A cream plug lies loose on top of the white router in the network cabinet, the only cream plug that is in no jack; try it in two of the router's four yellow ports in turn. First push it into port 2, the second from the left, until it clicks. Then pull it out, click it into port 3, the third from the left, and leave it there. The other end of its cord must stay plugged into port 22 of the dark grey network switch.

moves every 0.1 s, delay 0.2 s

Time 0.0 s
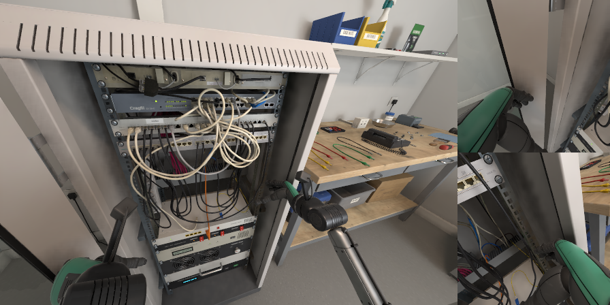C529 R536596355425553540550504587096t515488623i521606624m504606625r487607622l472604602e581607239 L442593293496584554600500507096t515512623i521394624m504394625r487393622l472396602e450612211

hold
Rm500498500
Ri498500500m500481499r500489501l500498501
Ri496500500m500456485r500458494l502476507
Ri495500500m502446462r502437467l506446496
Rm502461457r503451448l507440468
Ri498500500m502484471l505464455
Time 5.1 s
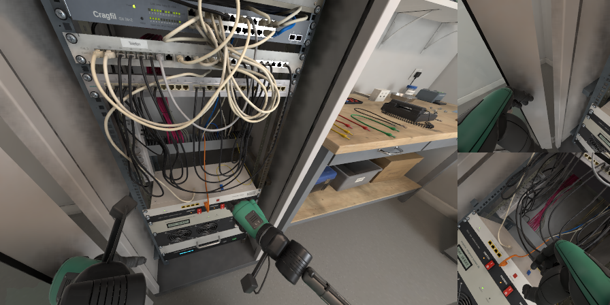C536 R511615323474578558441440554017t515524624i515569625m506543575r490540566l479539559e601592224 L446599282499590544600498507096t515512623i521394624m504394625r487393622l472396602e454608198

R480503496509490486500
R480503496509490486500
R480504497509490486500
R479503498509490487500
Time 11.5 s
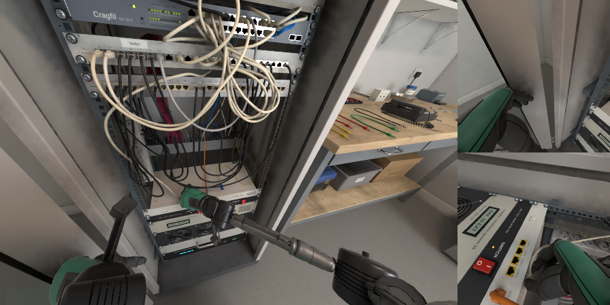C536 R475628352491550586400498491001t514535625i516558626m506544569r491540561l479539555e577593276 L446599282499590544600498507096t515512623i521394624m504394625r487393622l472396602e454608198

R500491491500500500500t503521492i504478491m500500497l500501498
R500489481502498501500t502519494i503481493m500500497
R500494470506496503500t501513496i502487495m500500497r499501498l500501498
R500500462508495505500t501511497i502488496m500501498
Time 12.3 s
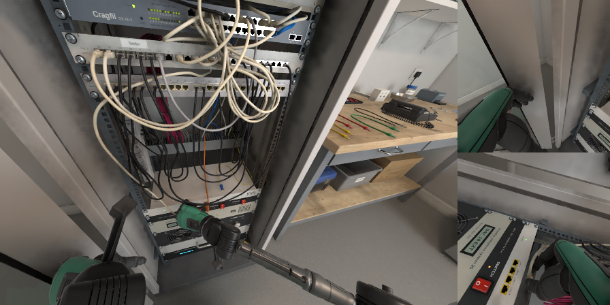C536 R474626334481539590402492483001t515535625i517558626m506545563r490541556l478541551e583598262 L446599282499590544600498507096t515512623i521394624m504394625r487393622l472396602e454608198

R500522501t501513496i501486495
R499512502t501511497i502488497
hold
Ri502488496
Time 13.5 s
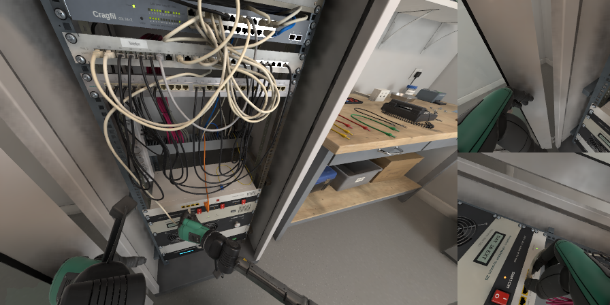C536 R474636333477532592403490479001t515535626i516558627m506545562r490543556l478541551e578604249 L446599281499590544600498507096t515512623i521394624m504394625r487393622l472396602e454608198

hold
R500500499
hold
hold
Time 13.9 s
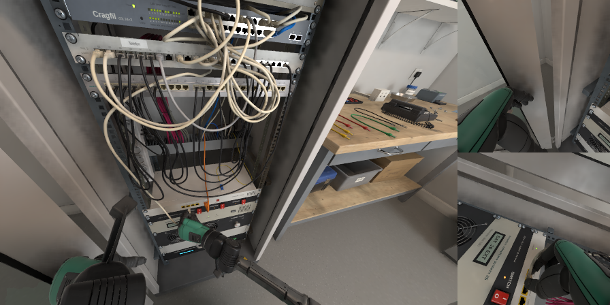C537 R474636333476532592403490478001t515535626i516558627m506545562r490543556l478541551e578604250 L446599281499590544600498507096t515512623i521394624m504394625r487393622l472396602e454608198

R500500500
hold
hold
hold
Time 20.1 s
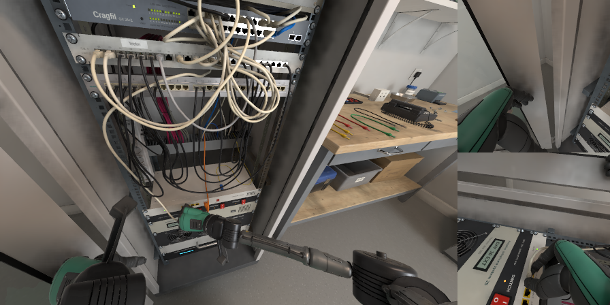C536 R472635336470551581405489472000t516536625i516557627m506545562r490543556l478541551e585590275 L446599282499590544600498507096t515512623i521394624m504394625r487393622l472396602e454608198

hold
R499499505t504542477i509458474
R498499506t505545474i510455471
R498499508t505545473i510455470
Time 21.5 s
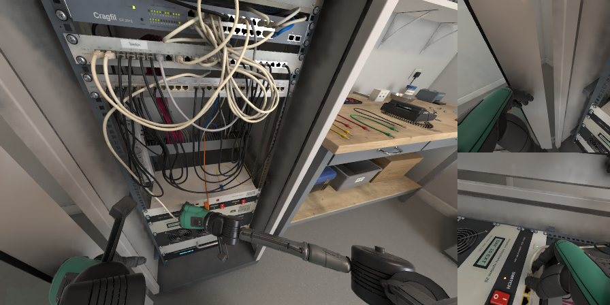C536 R472635338470551580405489472000t516538625i516559627m506545562r490543556l478541551e585589277 L446599282499590544600498507096t515512623i521394624m504394625r487393622l472396602e454609199

R499499514
R499499517
R499499517
hold
hold
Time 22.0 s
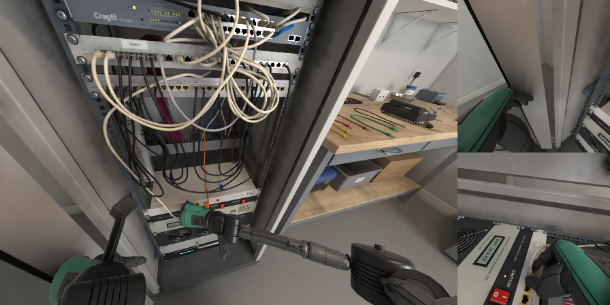C536 R472635340470551580405489472000t516540624i516561627m506545562r490543556l478541551e584588278 L446599282499590544600498507096t515512623i521394624m504394625r487393622l472396602e454609199

R499499514
R499499517
hold
R499500517
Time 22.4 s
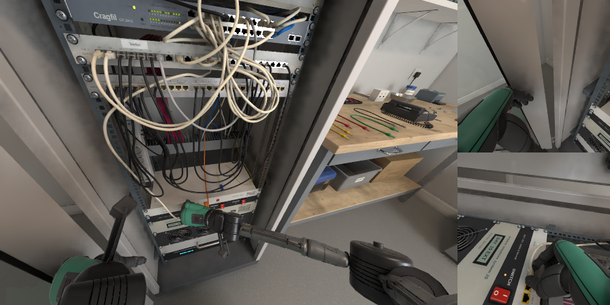C536 R472635341469552580405489471000t516540624i516561627m506545562r490543556l478541551e584588279 L446599282499590544600498507096t515512623i521394624m504394625r487393622l472396602e454609199

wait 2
R500500512
R500500507t504533483i507460480
R500499502t501511496i502485496
R501499498t500499500i501500500
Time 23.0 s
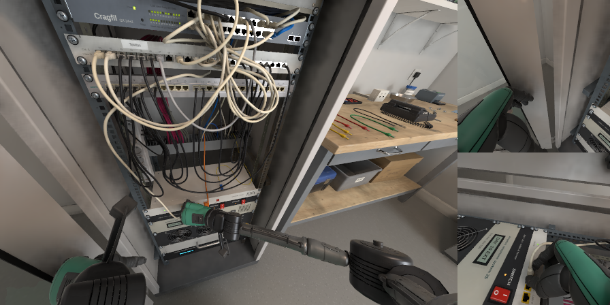C536 R473635340469551580405489471000t516541624i516561627m506545562r490543556l478541551e585588279 L446599282499590544600498507096t515512623i521394624m504394625r487393622l472396602e454609199

Rt500499500i500501500
R500500499t500498500i499501499
Rt500498500i499501499
Rt500494500i499503499m500500502r500499501l500499501
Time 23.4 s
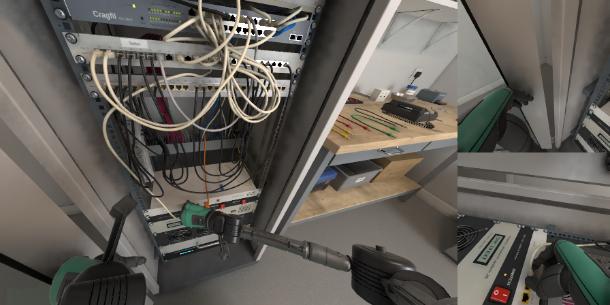C537 R473635339470551581405489472001t516538624i517564628m506545562r490543556l478541551e585589277 L446599281499590544600498507096t515512623i521394624m504394625r487393622l472396602e454608198

Ri500501499r500500503l501498503
Ri500499499m500499507r500499504l500498505
Ri500497499m500499504
Rt500499500m500499507r500497504l500500502
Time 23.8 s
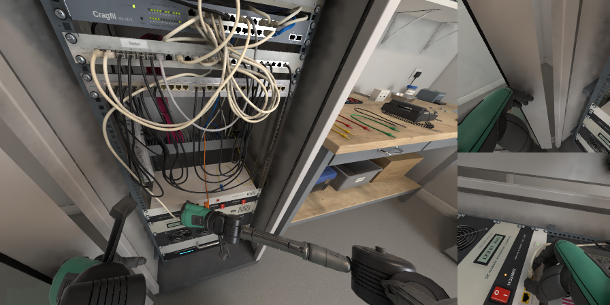C536 R473635339471551581405489472007t516533624i515566626m506545564r490543558l478540552e585589276 L446599281499590544600498507096t515512623i521394624m504394625r487393622l472396602e454608198

Ri500497499m500500505r500498504l501500502
Rt499499500m500500505r500499504
Ri500497499l500500502
Ri500497500r500500502l500500502
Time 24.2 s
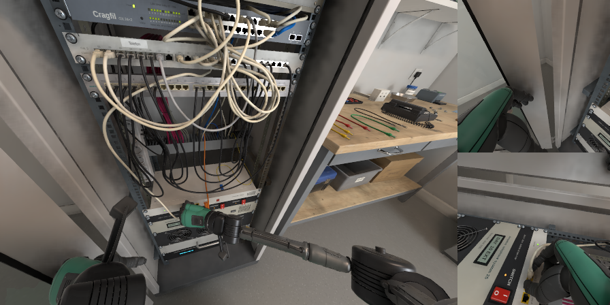C537 R473635339470551581405489472007t516532624i515564626m507543572r490540563l479539557e585589276 L446599281499590544600498507096t515512623i521394624m504394625r487393622l472396602e454608198

Ri500497500
Ri500496500
R498493499497499499500
R497483498491498496500i500496499
R496478495487497494500i500498499
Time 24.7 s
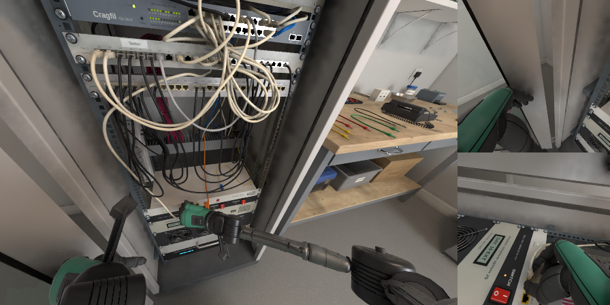C536 R473635339470551581405489472007t515531624i515563626m507543574r490540566l479539559e585589276 L446599281499590544600498507096t515512623i521394624m504394625r487393622l472396602e454608198

R493481489486496493500i500501500
R492487489489497494500i500503500
R496494494494499497500
hold
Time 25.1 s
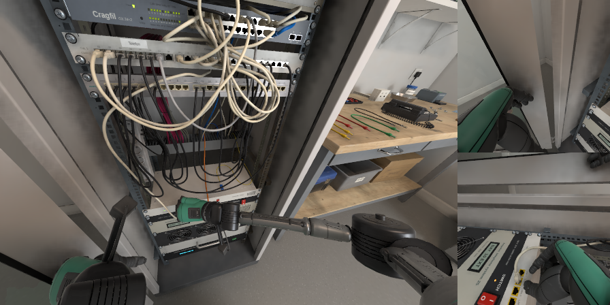C537 R471628336472565571405492470005t515531624i516560625m507543574r490540566l479539559e585575290 L446599282499590544600498507096t515512623i521394624m504394625r487393622l472396602e454608198

R500499500
hold
hold
hold
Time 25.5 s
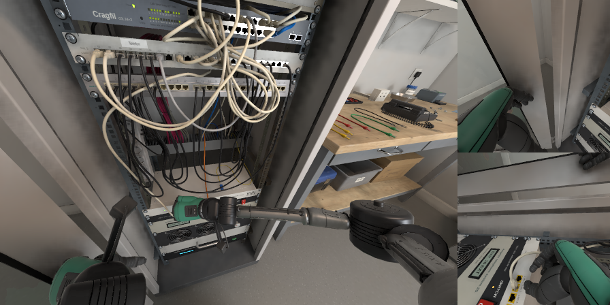C537 R470627334473569567405493469007t515531624i516562625m507544574r490540566l479539559e584571293 L446599281499590544600498507096t515512623i521394624m504394625r487393622l472396602e454608198

Rt500496501i499506502
Rt500483503i499521503
Rt500468501i499534500
Rt500464497i500534496
Rt501474496i501522496
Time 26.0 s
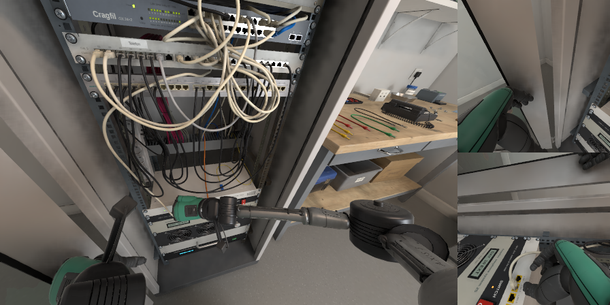C537 R470627334473569567405492469017t515525626i515571628m507544574r490540566l479539559e584571293 L446599281499590544600498507096t515512623i521394624m504394625r487393622l472396602e454608198

hold
Rt500495499i500506498
hold
Rt500507501i500496501
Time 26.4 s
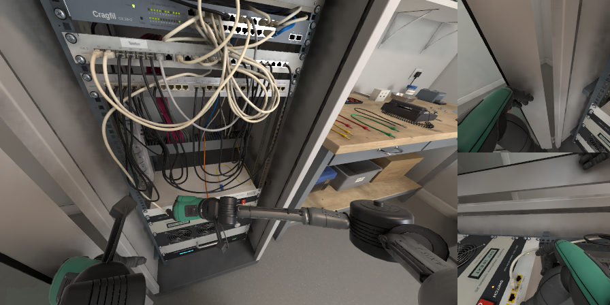C537 R470627334473569567405493469070t515489623i516604624m507544574r490540566l479539559e584571293 L446599281499590544600498507096t515512623i521394624m504394625r487393622l472396602e454608198

R500501501t500511501i500488501
R501502502t500512501i500484497
R502503503t500510498i500487493
R502504504t500511492i500488486
R501504504t501513483i501488486
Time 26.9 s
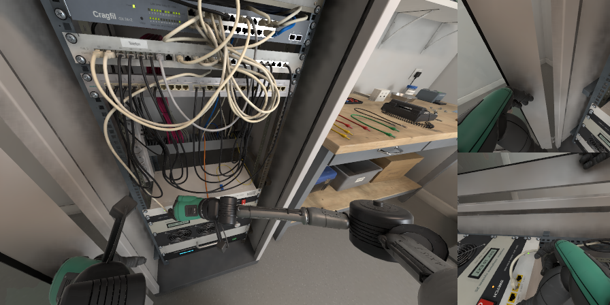C536 R470627335473569567405492469054t515499624i515592624m507544574r490540566l479539559e584571293 L446599282499590544600498507096t515512623i521394624m504394625r487393622l472396602e454608198

R501503503t500510485i501490491
R501503503t500509490i501490496
R502503503t501510497i501490500
R501503503t501511499i500495500
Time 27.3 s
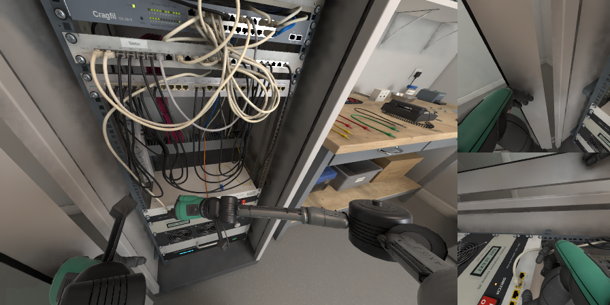C537 R470629336473569567405492469030t516515610i516575608m507544574r490540566l479539559e584571293 L446599281499590544600498507096t515512623i521394624m504394625r487393622l472396602e454608198

R501503503t501510500i501495500
R501503503
R501504503t500499500i501497499
R501506503t500502497i501490496m500500498r500500498l500500499
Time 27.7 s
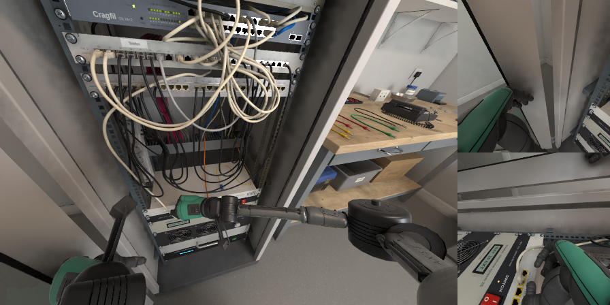C537 R471630338473569567405492469013t517527607i517567608m507543574r490540566l479539559e584571293 L446599282499590544600498507096t515512623i521394624m504394625r487393622l472396602e454608198

R500509502t500499499i500499500m499500500r499500500l500500501
R500511501t500503499i500498500l501500500
R500511500t500501501i499504502m500500501r500500501l500500501
R500509500
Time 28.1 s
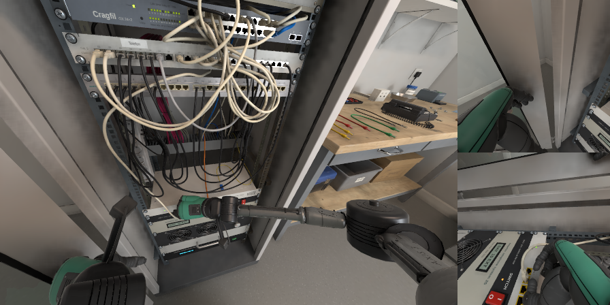C536 R471633339473569567405492469007t517529605i518559606m506543573r490540565l479539559e583572293 L446599282499590544600498507096t515512623i521394624m504394625r487393622l472396602e454608198

R500508500
hold
Ri500501500
hold
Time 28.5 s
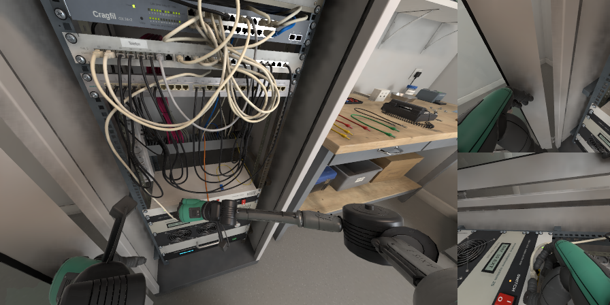C536 R471638339473569567405492469008t517531606i518563608m506543574r490540566l478539560e582574292 L446599282499590544600498507096t515512623i521394624m504394625r487393622l472396602e454608198

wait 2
Rt500502500i500498500
Rt500505500i500495500
hold
Ri500495500
Rt500497500i500495500
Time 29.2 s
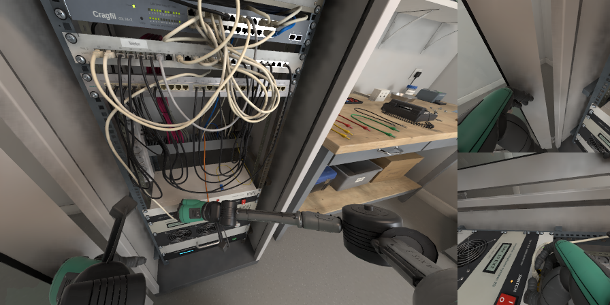C536 R471638339473569567405492469005t517532606i518562608m506543574r490540566l478539560e582575292 L446599282499590544600498507096t515512623i521394624m504394625r487393622l472396602e454608198

Ri500495500
Rt501502499i501497498
Rt502513494i503489492m500500498r500500498l501500498
Rt503521488i504482486m500500497r500500497l501500497
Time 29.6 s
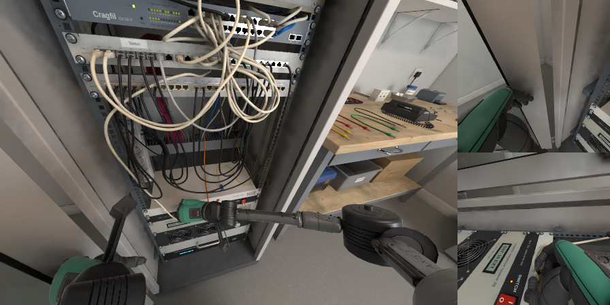C536 R471638339473569567405492469003t517532606i518557609m506543574r490540566l478539560e582575292 L446599282499590544600498507096t515512623i521394624m504394625r487393622l472396602e454608198

Rt503524485i502479484m500500497r500500497
R499500499500499500500i500480486m500500497r500500497l501500497
Rt505524484i503478484m500500497r500500497
Rt505524484m500500497r500500497l501501498
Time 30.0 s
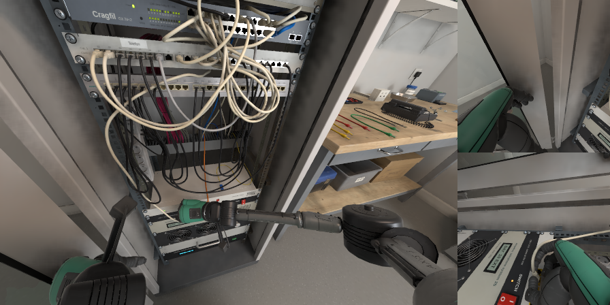C537 R472638339473569567405492469000t516535606i520555607m506543571r490540563l479539557e582575292 L446599281499590544600498507096t515512623i521394624m504394625r487393622l472396602e454608198

Rm500500497r500500497l500500498
hold
Rt506525483i505479484m500500497r500501497l500500498
R498498503
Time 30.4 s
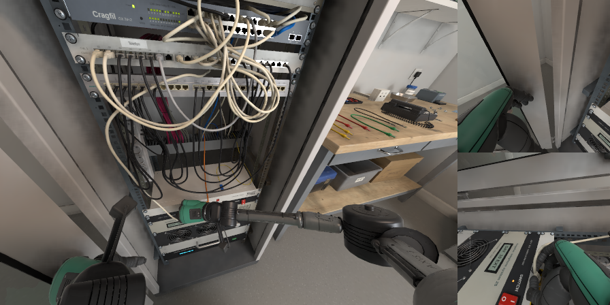C536 R472638339473569567405493469000t515535607i519554607m506544567r490540559l479539554e582575292 L446599281499590544600498507096t515512623i521394624m504394625r487393622l472396602e454608198

R498498506
R498498508m500501498r499501499l500501499
R498498510
hold
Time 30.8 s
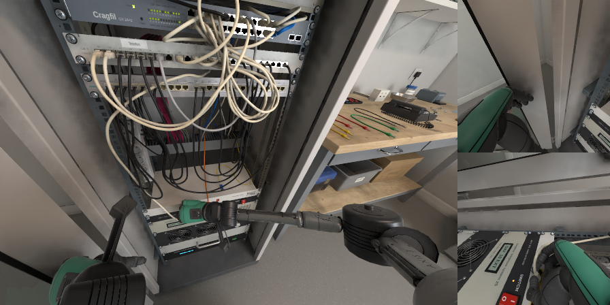C536 R472638339473569567405493469000t515535606i519554607m506544564r490541557l479540552e582574292 L446599282499590544600498507096t515512623i521394624m504394625r487393622l472396602e454608198

Rr500502499l500501499
hold
hold
R498498513
R498498516
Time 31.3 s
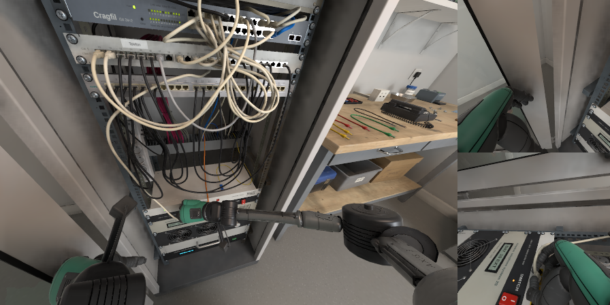C536 R472639340473569567405493469000t515535606i519554607m506545563r490543556l478541551e581574293 L446599282499590544600498507096t515512623i521394624m504394625r487393622l472396602e454608199

R499498516
hold
hold
R498498517
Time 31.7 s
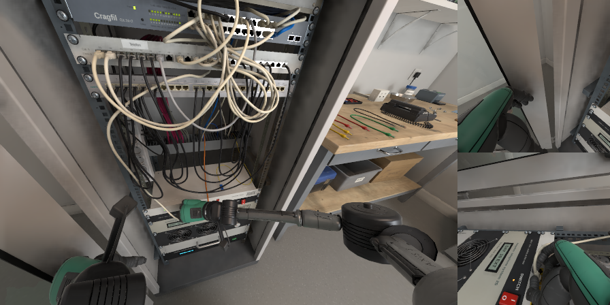C536 R472639340473570566405493469000t516536605i519554606m506545563r490543556l478541551e581574294 L446599282499590544600498507096t515512623i521394624m504394625r487393622l472396602e454609199

R498498518
Rt504523486i504480487
R500497513
hold
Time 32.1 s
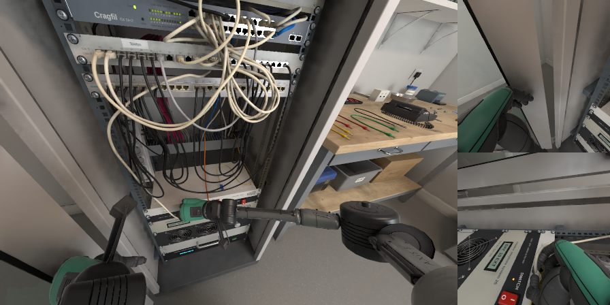C536 R471639341472569566405492468000t516537604i520554604m506545563r490543556l478541551e581574294 L446599282499590544600498507096t515512623i521394624m504394625r487393622l472396602e454608199

hold
R500498510
R500498506t505522487i504480488
R500499502t503516492i502486493m500500502r500499502l500499501
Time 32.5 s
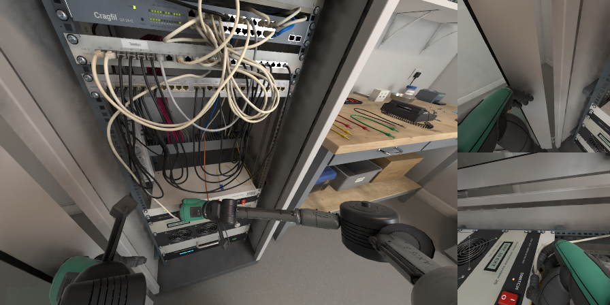C536 R471639341472569566405492468000t516537604i520554605m506545563r490543556l478541551e580574294 L446599282499590544600498507096t515512623i521394624m504394625r487393622l472396602e454609199

R500500499t502503499i500499500m500499507r500499504l501498505
Rt501494501i498509502m500498508r500497507l501497506
Rt502493502i498510502m500499508r500498507l501499506
Rt501493502i498510502m500500502r500499505l500500504
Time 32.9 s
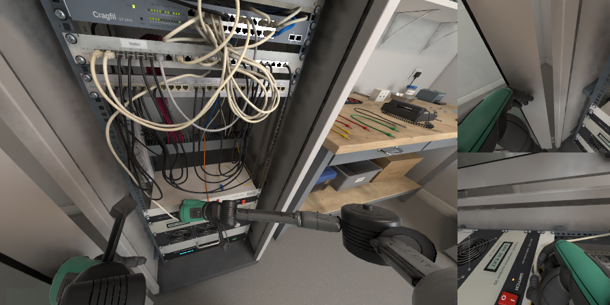C536 R471639340472569567405492469000t516536605i519555606m506544568r490542559l479540554e581575292 L446599282499590544600498507096t515512623i521394624m504394625r487393622l472396602e454608198

Rt501497501i499506501m500500502r500500502 L500499500
R499499498t500500499m500501502r500500502
Rt500501499r500500501
R499499499
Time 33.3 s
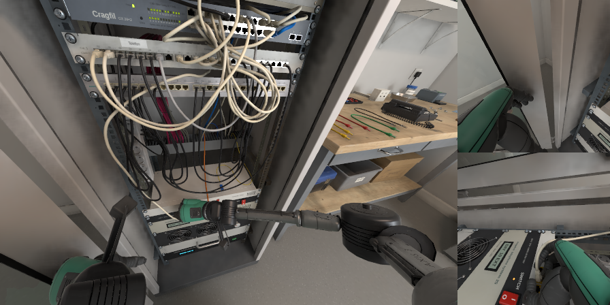C537 R472639340472569567405492469009t518530607i517565608m506543573r490540565l478539559e581574293 L446599282499590544600498507096t515512623i521394624m504394625r487393622l472396602e454608198

R498497502497501502500
R497496505495503504500 L500500499
R498496504i500500499
Ri500499500
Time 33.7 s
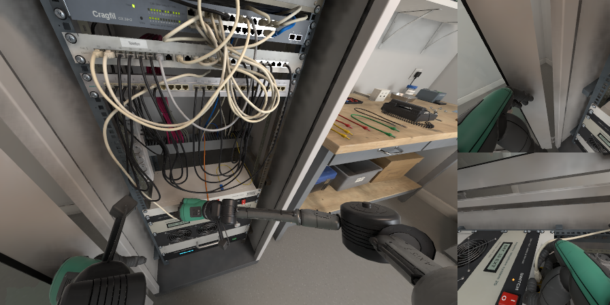C537 R471639341472571565405489471009t518530606i517566608m506544574r490540566l478539559e581574293 L446599282499590544600498507096t515512623i521394624m504394625r487393622l472396602e454608198

R500499500500500500500i500498500
hold
hold
R500500501i500499500
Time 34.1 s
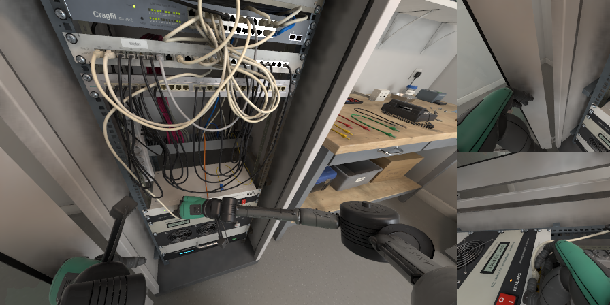C536 R471638341471571564405487471009t518530606i517565608m506544574r490540566l478539559e580574293 L446599281499590544600498507096t515512623i521394624m504394625r487393622l472396602e454608198

R500499503
R500499503
R499500503
R499500503
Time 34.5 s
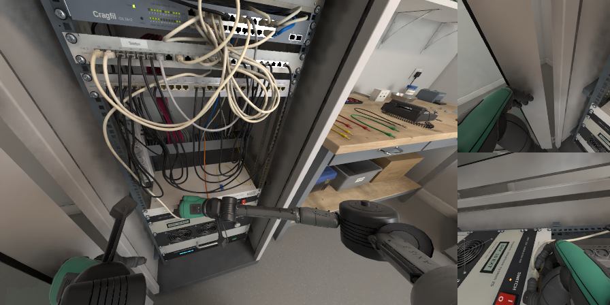C536 R471638342471571564405487471008t518531606i518564608m506544574r490540566l478539559e580573294 L446599281499590544600498507096t515512623i521394624m504394625r487393622l472396602e454608198

R499499503
R499499502
R500500500t499500501
hold
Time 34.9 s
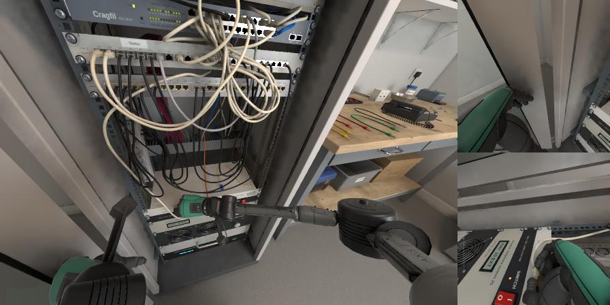C536 R470638343471571564405487471008t518531606i518564608m506544574r490540566l478539559e579573294 L446599281499590544600498507096t515512623i521394624m504394625r487393622l472396602e454608198

R500499500
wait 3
Rt498500500i500499500
Rt499505500i501495500
R501499499
Ri500499499
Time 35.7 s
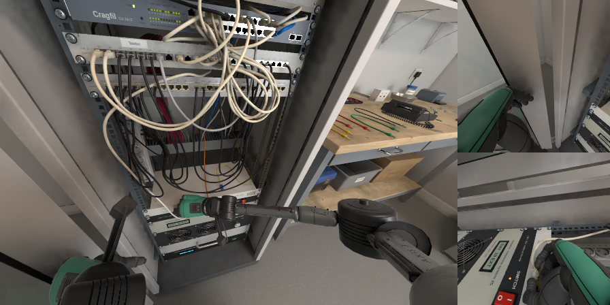C536 R470638343471571564405487471008t518531607i518563608m506544574r490540566l478539559e579573294 L446599281499590544600498507096t515512623i521394624m504394625r487393622l472396602e454608198

Rt499501498i500496497
R500500500t500508494i502489493m500500498r500500498l500500499
Rt502516489i504483490m500500497r500500497l501500497
Rt502516491m500500497r500500497
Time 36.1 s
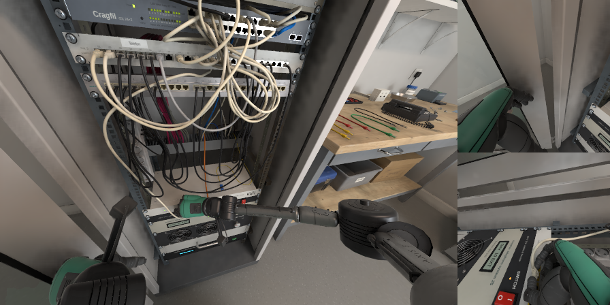C537 R471638343471571564405488471004t518534607i518561608m506544574r490540566l478539559e580573294 L446599281499590544600498507096t515512623i521394624m504394625r487393622l472396602e454608198

Rt502515492i503486492m500500497r500500497l501501497
Rt502517491i504484491m500500497r500500497
Rt502519489i504482489m500500497r500500497l500501498
R500500499t503520486i505480486m500500497r500500497l500500498
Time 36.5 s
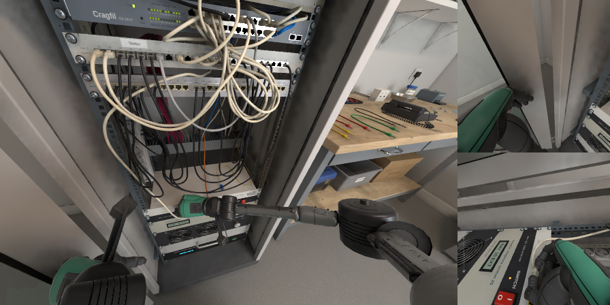C537 R470638343471571564405487471001t518536605i518559607m507544571r490540562l479539556e580573294 L446599281499590544600498507096t515512623i521394624m504394625r487393622l472396602e454608198

Rm500500497l500500498
R500500499t503522485i505478485m500500497r500501497l500501498
Rt503522486m500500497l500501498
hold
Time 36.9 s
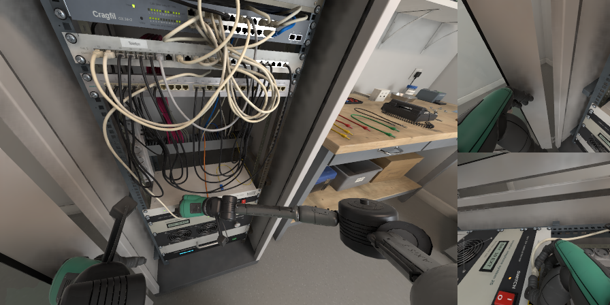C537 R470638343471571564405487471000t518536606i518558607m507544566r490540559l479540553e580572294 L446599281499590544600498507096t515512623i521394624m504394625r487393622l472396602e454608198

Rm500501498r499501499l500501499
R500500498
R500500495
R500500493r500502499
R500499491
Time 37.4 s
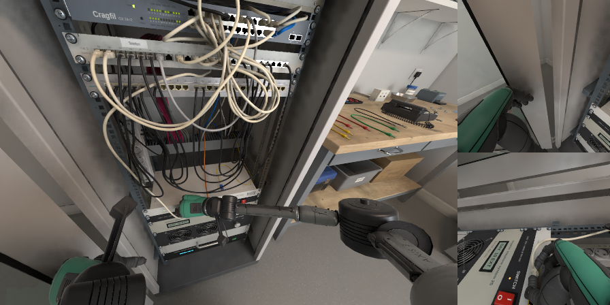C537 R470638343471571564405487471001t518536606i518558608m507545563r490541556l478542551e580572294 L446599281499590544600498507096t515512623i521394624m504394625r487393622l472396602e454608198

R500499489
R500499487
R500499486t503523483
R500499486
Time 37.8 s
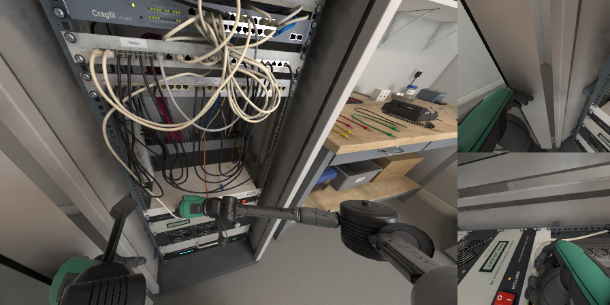C537 R471638342471571564405488471001t518536607i518558609m507545563r490543556l478542551e581573293 L446599281499590543600498507096t515512623i521394624m504394625r487393622l472396602e454608197

hold
hold
R500498486t506524480i506478481
R500498484t506526479i506477480
Rt508530476i507473477
